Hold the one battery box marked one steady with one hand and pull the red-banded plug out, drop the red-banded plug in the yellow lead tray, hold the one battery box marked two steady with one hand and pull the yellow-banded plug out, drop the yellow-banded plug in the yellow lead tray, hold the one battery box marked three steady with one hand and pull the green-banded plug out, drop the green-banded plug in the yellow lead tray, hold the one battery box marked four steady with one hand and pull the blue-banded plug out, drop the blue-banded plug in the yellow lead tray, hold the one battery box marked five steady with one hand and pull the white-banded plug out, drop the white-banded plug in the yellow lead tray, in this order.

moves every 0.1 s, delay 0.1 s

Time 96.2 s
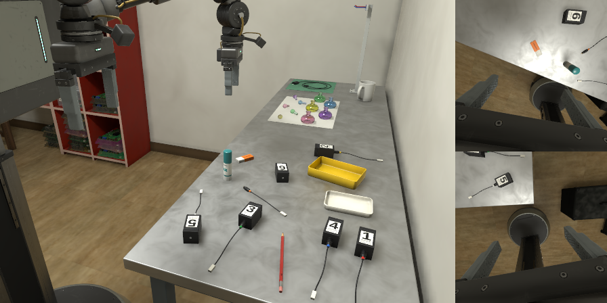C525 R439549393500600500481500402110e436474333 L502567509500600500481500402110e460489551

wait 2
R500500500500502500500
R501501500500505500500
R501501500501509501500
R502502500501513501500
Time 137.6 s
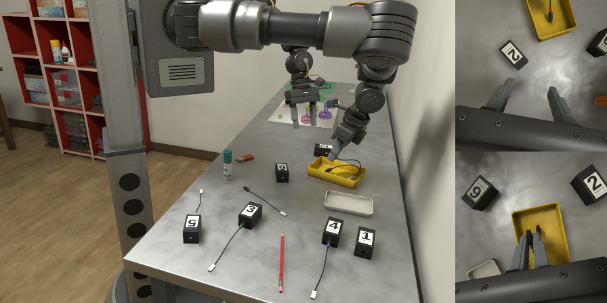C525 R575614477473594521560500580009e571519414 L565603523512594468407500464060e530512594

R498507502
hold
hold
hold
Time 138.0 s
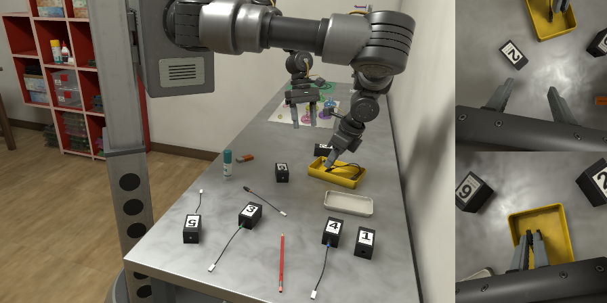C525 R574617478473594521560500580009e571520415 L565603523512594468407500464060e530512594

R500499500499500500525
hold
hold
hold
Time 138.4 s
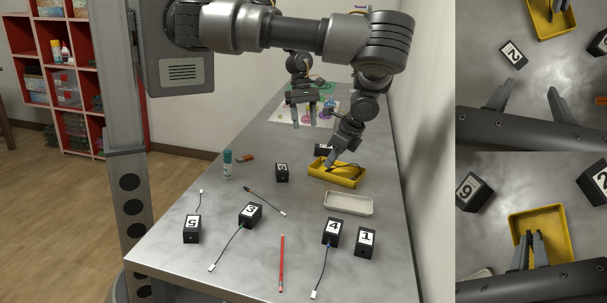C525 R574617478473594520560500580020e571520415 L566603523512594468407500464060e530512594

hold
hold
R500494500 L500501500
R500483500 L500502500
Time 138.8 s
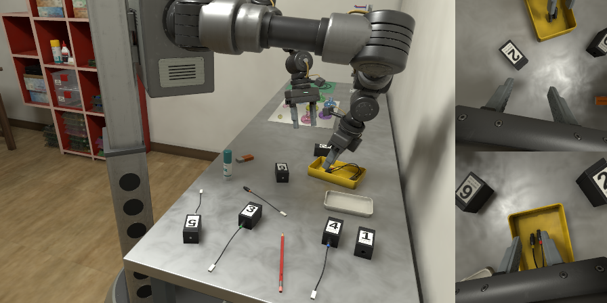C525 R574617478473594520560500580034e571519415 L565603523512594468407500464060e530512594

R499473506500504500500 L500504500
R498470515500510500500 L499505500
R497475526500515500500e503487505
R497485536499518499500e506493516
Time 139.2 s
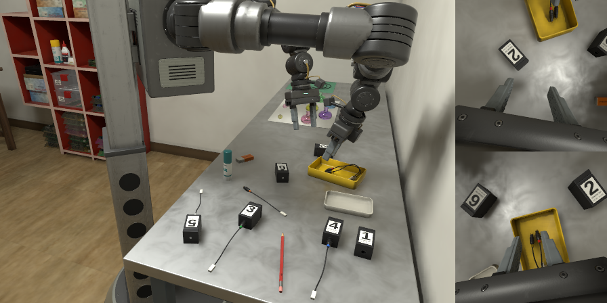C525 R574607481475594522567500574034e571515414 L565605523512594468407500464060e530513594

R497494541499518500500 L500500501
R497499540500517500500
R497501535501515500500
R497500528501512500500
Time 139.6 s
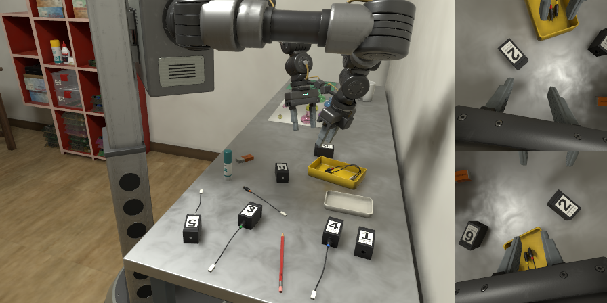C525 R573605496481595526582501557034e573516423 L565605523512594468407500464060e530513594

R498500518500508500500
R499500509500504500500
L500500500
hold
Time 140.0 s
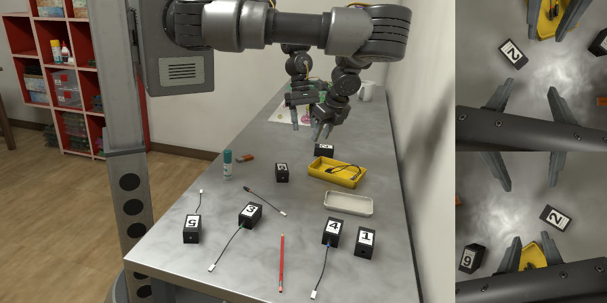C525 R572605502484594528587501549034e574517426 L565605523512594468407500464060e530513594

hold
B500500498
B498500490
B496500479
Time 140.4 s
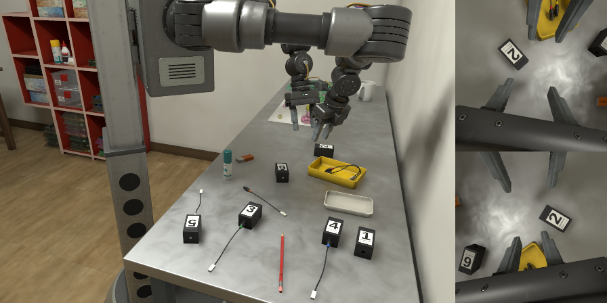C525 R572605502484594529587500548034e573517424 L566605522512594468407500464060e530513593

B494500468
R499499497 L499499497 B492500458
B490500448
B489501439
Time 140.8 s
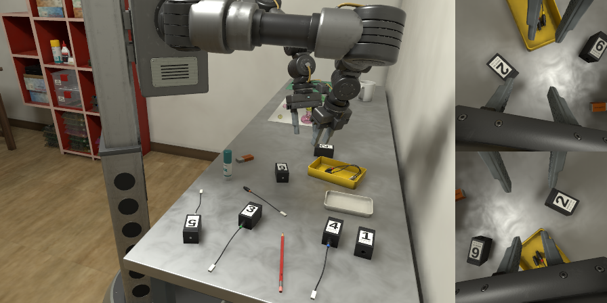C525 R569605488487594530592501539034e560517409 L564605509509594467403500474060e537513582

B488501431
R499500499500501500500 B486501427
L499500499 B485501423
B485501420
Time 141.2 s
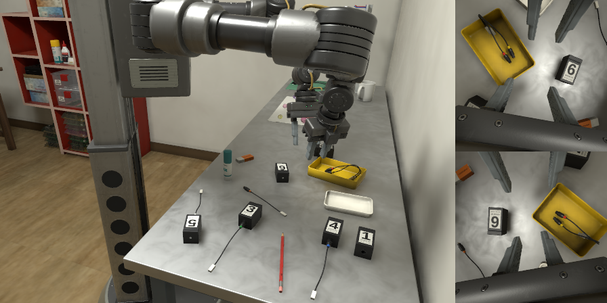C525 R558605461493594532598501519034e532517385 L558605483502594466400500494060e546513559

R499499500 B485501418
L500500500 B485501418
B485501420
B486501423
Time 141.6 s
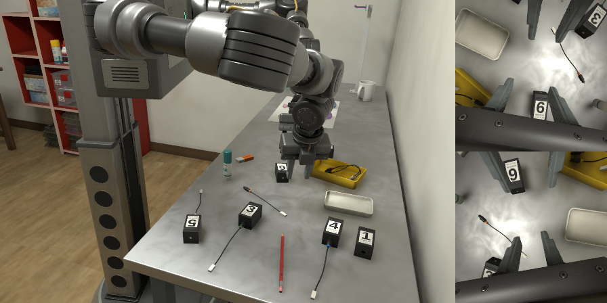C525 R538605433501594533600501495034e495517366 L543605455494594466402500518060e550513531

B486501428
L500499501 B488501434
B489501442
R501500501 B491501451
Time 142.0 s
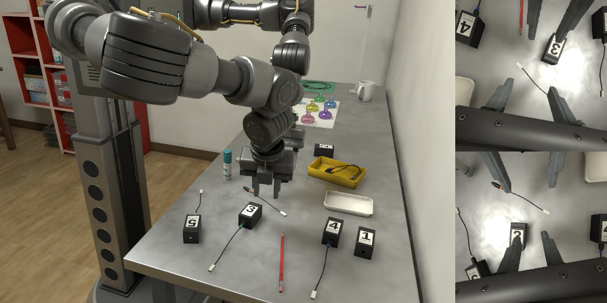C525 R516605414508594532597500475034e461517357 L525605434487594468407500538060e548513508

R502500501 B492501461
L501500501 B494500471
L502500502 B496500482
R501500501 B499500493
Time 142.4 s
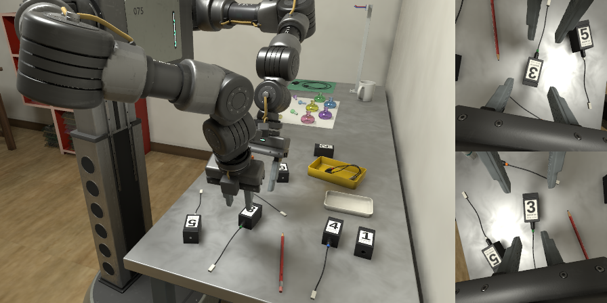C525 R503605406511594531593500465034e446517355 L514605425484594470412500548060e546513498

R502500501500499500500
hold
hold
hold
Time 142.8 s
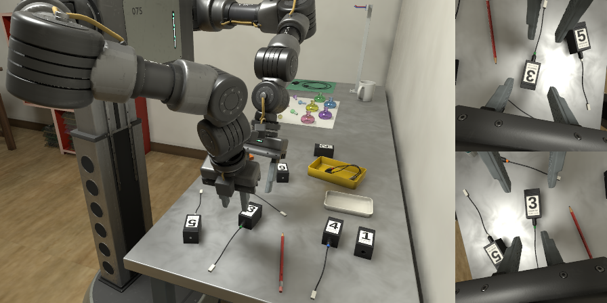C525 R503605406511594531594501465034e445517355 L514605425483594470412500548060e546513498

hold
R503508504500503500500 L500509500
R506517507500507500500 L500518500
R508525509501510499500 L499526499
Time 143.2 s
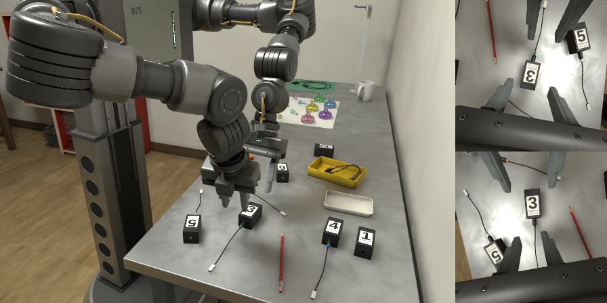C525 R503607407512594531593500463034e447519356 L514607425483594470412500548060e545516498

R508526508501510499500 L498528497
R505529507501507499500 L497528497
R503528506 L497526497
R502525504 L499521498
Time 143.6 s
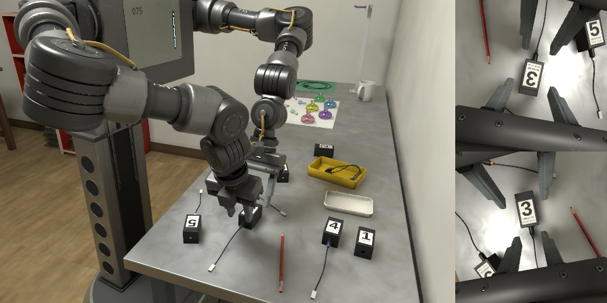C525 R506617410516594530588500453034e448528358 L513617424483594470412500548060e543524496

R502519503 L499516498
R501511501 L500510499
hold
hold
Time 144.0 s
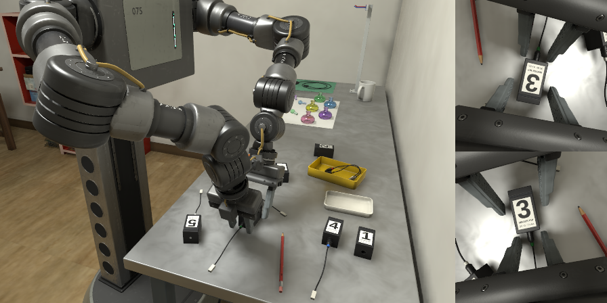C525 R507624411516594531588500453034e449531359 L513623423483594470412500548060e542527495

hold
hold
R500500500500501500466 L500500500500500500460
L500500500500500500460
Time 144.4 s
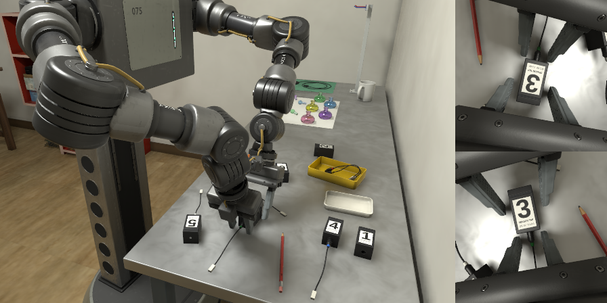C525 R507624411517594530588500452031e449531359 L513623423483594470412500548060e542527495

L500499500500500500460
L500499500500500500460
L500500500500500500460
L499500500
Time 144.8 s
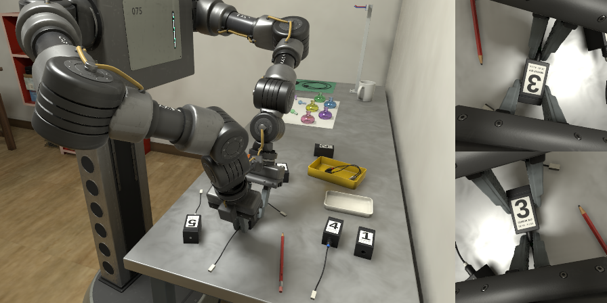C525 R506624411517594530588500452009e449531359 L513623423483594470412500548035e542527495

hold
R499499499
R498499496
R496499493
R494500489
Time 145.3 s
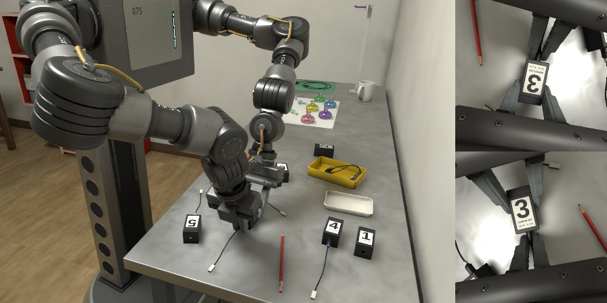C525 R506624410517594531588500452009e448531358 L513623422483594469412500548035e542528495

R493500487499500500500
R493500486e493494495
R496499492 Le500496499
R498500497
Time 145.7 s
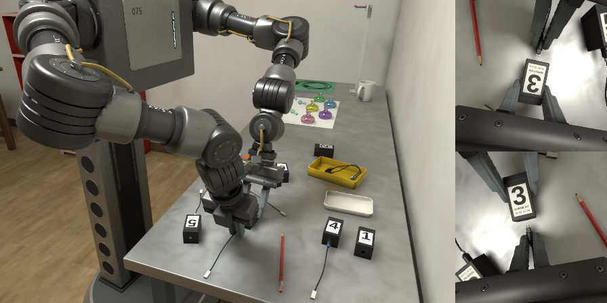C525 R504624405517594530588500452009e445530357 L513623423483594470412500548035e542527495

hold
hold
R500490500 L501500501500500500525
R500478500
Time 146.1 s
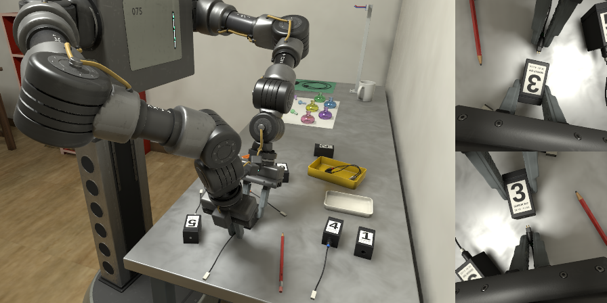C525 R503623405517594530588500452009e445529356 L513623423483594470412500548035e542527495

R501466501500497500500
R500460501500493501500 L499498500
R502456501499490501500 L499490500
R504455501499489501500 L501480500
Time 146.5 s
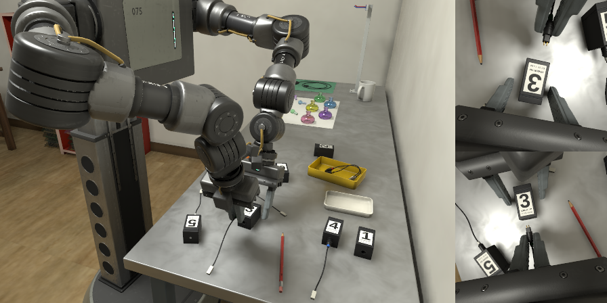C525 R504608405514594531591500458009e444520355 L513622423483594470412500548060e542526495

R509457503500488501500e512467505 L506466501497499501500
R516459505500488501500 L513459503494499503500
R525464507500488500500 L527461507491498505500
R532471509500489500500 L541472511489498506500
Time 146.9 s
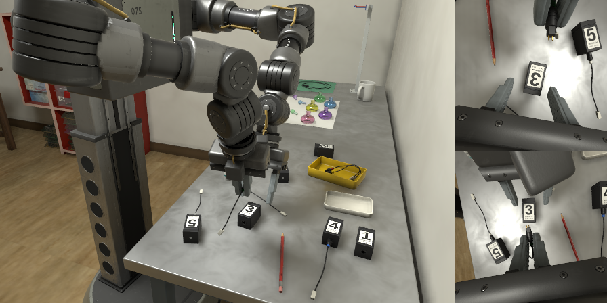C525 R509593407509594532596500473009e450509358 L518608424481591464412501547060e549518503

R538480510500489500500 L551482513488498506500e527499550
R541487512500489500500 L553490513488498506500e522504548
R538493511500489500500 L551494512489498506500
R534495509500490500500 L547497512490498505500
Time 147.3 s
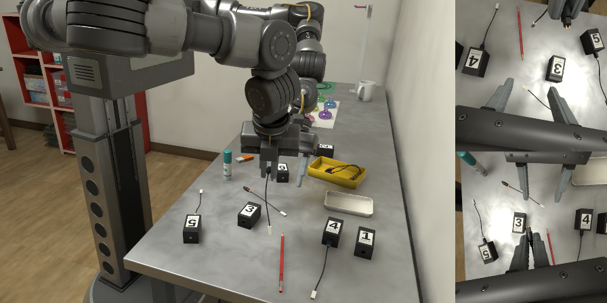C525 R524587411504594534599500488009e464504368 L537603429475583450410500544060e558519521

R527497507500493500500 L539497510492499504500
R520498505500495499500 L529498507494499503500
R511499502 L516499503496499502500
L506500501
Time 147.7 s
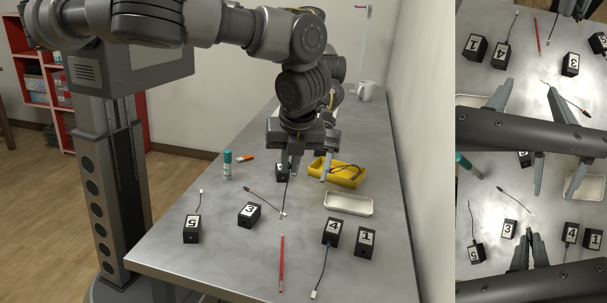C525 R532586413501594534600500496009e472503376 L549603432473577442410500543060e560522529

R500500500
hold
hold
hold
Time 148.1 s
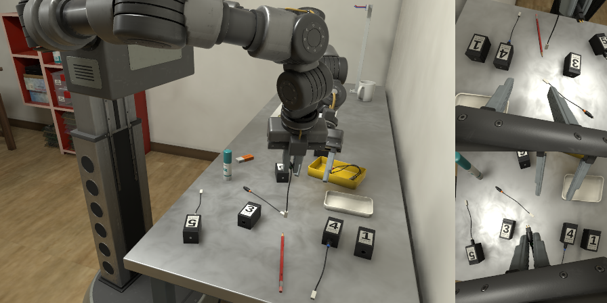C525 R532586413502594534600500496009e472503376 L550602432473577442410500543060e560523529

hold
hold
B500500501
B503500509
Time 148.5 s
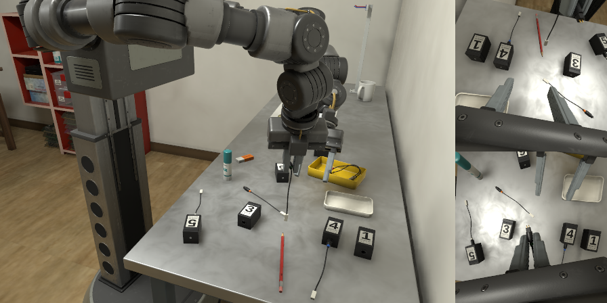C525 R533586413502594534600500496009e473503376 L550602432473577442410500543060e560523530

B507500524
L502500501 B512500539
R503501502500499501500 B515501552
L503501502 B518501562
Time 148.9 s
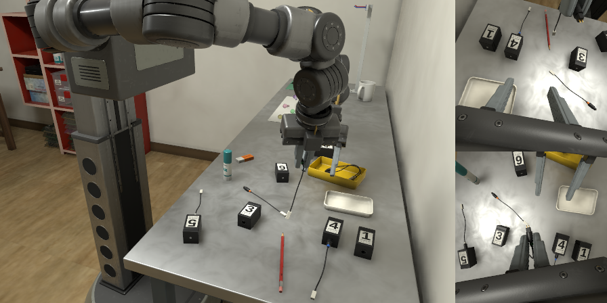C525 R545586423498594534600500506009e489503380 L560602443479577439406500533060e561522541

R501500503 L501500502 B521501570
B522501572
R500499501 B522502576
L500500501 B521502572
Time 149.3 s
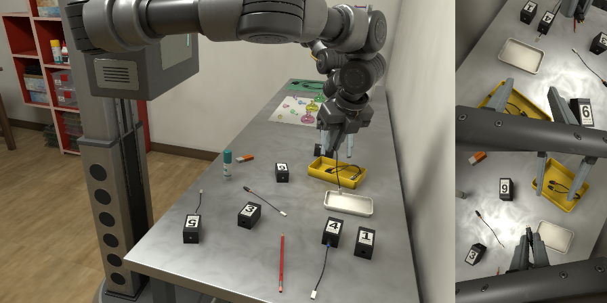C525 R571586451489594533595500530009e523503394 L581602475494577436400500510060e558522567

B520501566
B517501556
R499499498 L499499498 B514501547
B510501534
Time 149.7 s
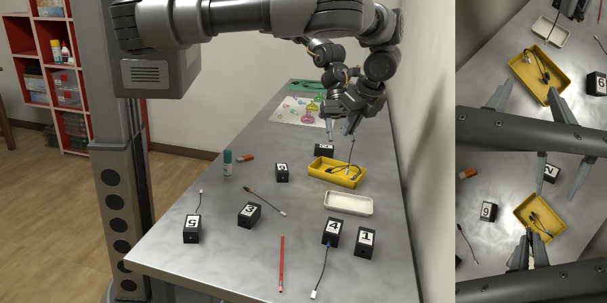C525 R583586471484594531590501544009e547503411 L589603496503577436400500495060e552522587

R499499498 L499499498 B506500518
hold
R499500497 L498499497
hold
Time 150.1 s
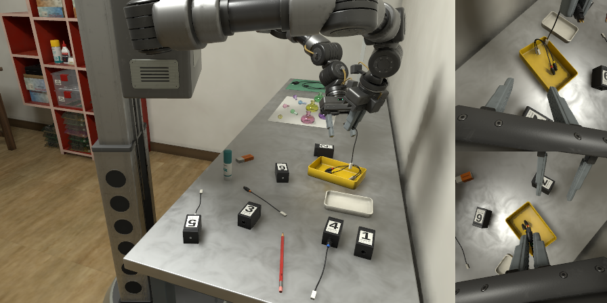C525 R585586475484594530589500546009e552503414 L591602500505577436400500492060e551522590

R499500499
hold
hold
hold
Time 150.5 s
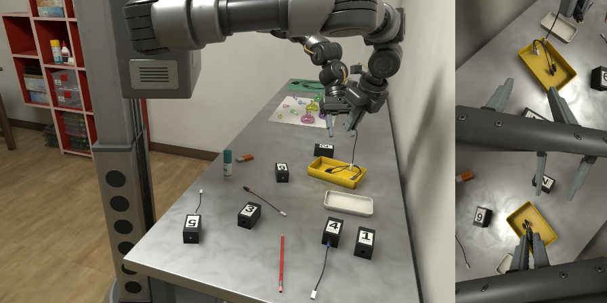C525 R585586475484594530589500546009e551503413 L590602500505577436400500492060e551522590

hold
hold
hold
hold
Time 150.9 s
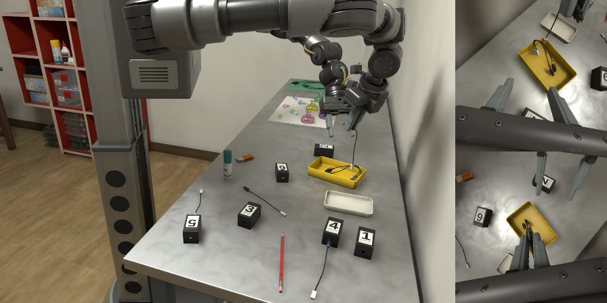C525 R585586475484594530589500546009e551503413 L590602499505577436400500492060e551522590

hold
R500502500
R499514501
R499529502
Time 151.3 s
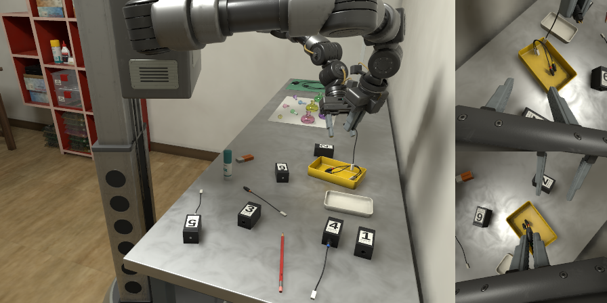C525 R585588475484594530589500546009e552504413 L590602500505577436400500492060e551522590

R497541505
R497545507
R495547510
R494545512500500499500
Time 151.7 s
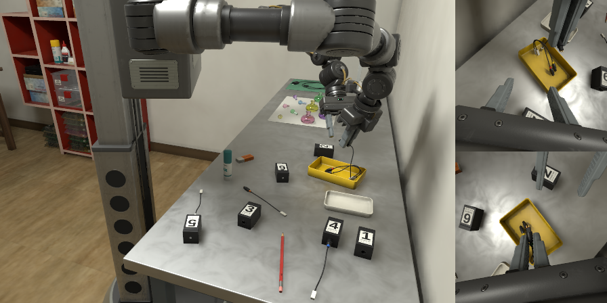C525 R584604477483594530589501547009e553515417 L591602500505577436400500492060e551522590

R493539512
R495530509
R497518505
hold
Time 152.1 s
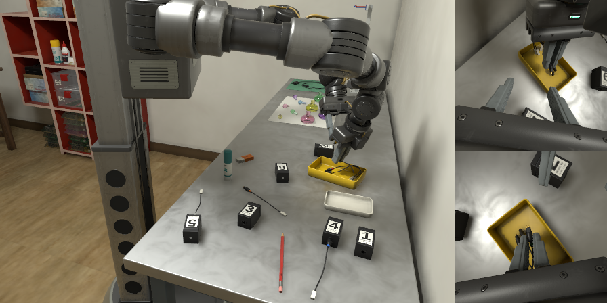C525 R582617481484594530589500547009e553524420 L590602500505577436400500492060e551522590

hold
hold
hold
R500499500500500500525
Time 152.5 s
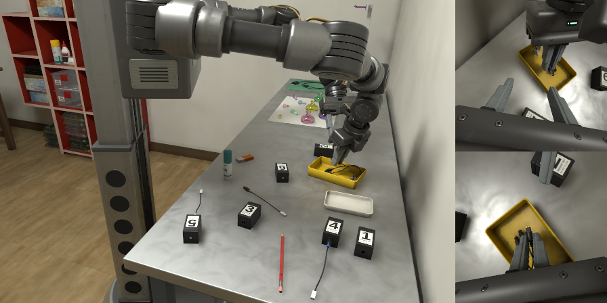C525 R582617481484594530589500546009e553524420 L590602500505577436400500492060e551522590

hold
hold
hold
R500498500 L500500499
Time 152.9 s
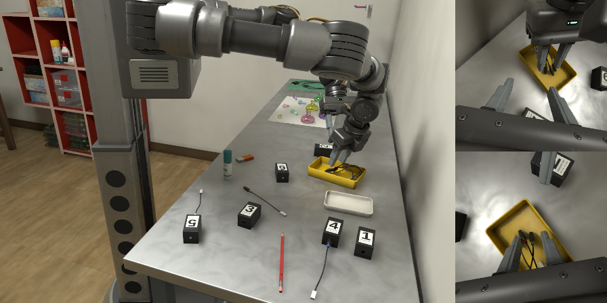C525 R582617481484594530589500547034e553524420 L590602500505577436400500492060e551522590

R500488500 L499501493
R501477499500502500500 L499502486
R505470490500508500500e499479483 L499503477
R510472479500514500500 L499504472
